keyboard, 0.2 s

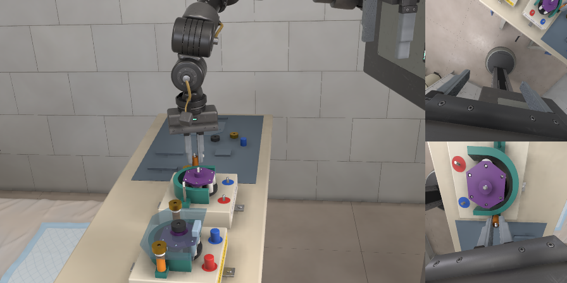R -65 531 1065, 0 100 0, -99 0 -13, 14. L 283 220 853, 0 100 0, -18 0 98, 110. Base. Camera 623, -2 42 91, 100 4 0

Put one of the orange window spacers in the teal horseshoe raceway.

R> a1 f7 z10
